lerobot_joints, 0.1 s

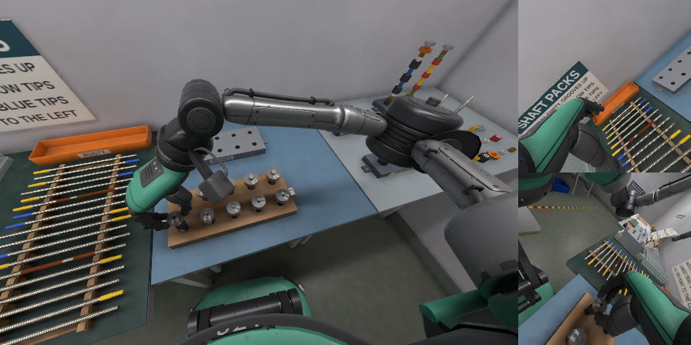R joints 87 23 -78 116 91 -65 -17, 316 112 98, -1 0 -100, -29 96 1, 20, tips 15 28 124, 25 64 126, 6 62 125, -10 42 56, -22 42 51. L joints 18 66 36 127 75 -104 22, 408 386 247, 0 0 -100, -100 0 0, 96, tips 15 12 123, 21 -106 124, 4 -106 125, -13 -107 122, -28 -104 102. Torso joints 186. Camera 165 -15 421, 57 -14 -81, -18 -98 4
{"right_j1.pos": 87.2, "right_j2.pos": 22.9, "right_j3.pos": -78.5, "right_j4.pos": 116.3, "right_j5.pos": 91.4, "right_j6.pos": -65.1, "right_j7.pos": -16.6, "right_grip.pos": 21, "right_thumb_x.pos": 14.8, "right_thumb_y.pos": 27.7, "right_thumb_z.pos": 123.8, "right_index_x.pos": 24.6, "right_index_y.pos": 63.8, "right_index_z.pos": 125.9, "right_middle_x.pos": 5.8, "right_middle_y.pos": 62.2, "right_middle_z.pos": 124.7, "right_ring_x.pos": -9.7, "right_ring_y.pos": 42.0, "right_ring_z.pos": 56.0, "right_little_x.pos": -22.0, "right_little_y.pos": 41.6, "right_little_z.pos": 50.8, "left_j1.pos": 17.7, "left_j2.pos": 66.2, "left_j3.pos": 35.5, "left_j4.pos": 127.2, "left_j5.pos": 75.0, "left_j6.pos": -104.1, "left_j7.pos": 22.3, "left_grip.pos": 100, "left_thumb_x.pos": 15.1, "left_thumb_y.pos": 12.0, "left_thumb_z.pos": 123.1, "left_index_x.pos": 21.1, "left_index_y.pos": -105.7, "left_index_z.pos": 124.2, "left_middle_x.pos": 4.0, "left_middle_y.pos": -106.2, "left_middle_z.pos": 125.3, "left_ring_x.pos": -12.6, "left_ring_y.pos": -106.9, "left_ring_z.pos": 121.5, "left_little_x.pos": -28.1, "left_little_y.pos": -104.4, "left_little_z.pos": 102.2, "t1.pos": 185.7}

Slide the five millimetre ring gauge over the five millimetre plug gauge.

{"right_j1.pos": 87.1, "right_j2.pos": 23.0, "right_j3.pos": -78.5, "right_j4.pos": 116.2, "right_j5.pos": 91.4, "right_j6.pos": -65.0, "right_j7.pos": -16.9, "right_grip.pos": 6, "right_thumb_x.pos": 16.3, "right_thumb_y.pos": 38.1, "right_thumb_z.pos": 121.2, "right_index_x.pos": 23.1, "right_index_y.pos": 56.4, "right_index_z.pos": 123.8, "right_middle_x.pos": 5.8, "right_middle_y.pos": 59.3, "right_middle_z.pos": 123.2, "right_ring_x.pos": -9.7, "right_ring_y.pos": 42.1, "right_ring_z.pos": 55.9, "right_little_x.pos": -21.5, "right_little_y.pos": 41.2, "right_little_z.pos": 51.1, "left_j1.pos": 17.7, "left_j2.pos": 66.2, "left_j3.pos": 35.5, "left_j4.pos": 127.2, "left_j5.pos": 75.0, "left_j6.pos": -104.0, "left_j7.pos": 22.3, "left_grip.pos": 100, "left_thumb_x.pos": 15.0, "left_thumb_y.pos": 12.0, "left_thumb_z.pos": 123.1, "left_index_x.pos": 21.1, "left_index_y.pos": -105.6, "left_index_z.pos": 124.2, "left_middle_x.pos": 3.9, "left_middle_y.pos": -106.2, "left_middle_z.pos": 125.3, "left_ring_x.pos": -12.6, "left_ring_y.pos": -106.9, "left_ring_z.pos": 121.5, "left_little_x.pos": -28.2, "left_little_y.pos": -104.4, "left_little_z.pos": 102.2, "t1.pos": 185.7}
